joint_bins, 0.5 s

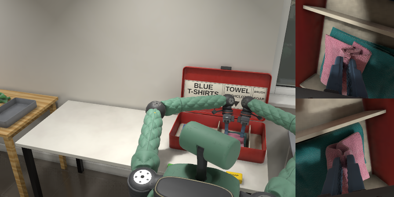R joints 100 31 -100 78 120 -101 -42, 842 -140 101, -43 7 -90, -90 -2 43, 10. L joints 100 16 -101 71 124 -96 -34, 842 -44 100, -42 -8 -90, 91 1 -43, 8. Torso joints 459. Base. Camera -812 -110 1146, 84 30 -44, 33 -95 -3

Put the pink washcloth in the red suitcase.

122 119 128 106 123 126 116 14 124 119 124 106 126 125 114 10 127 128 128 128
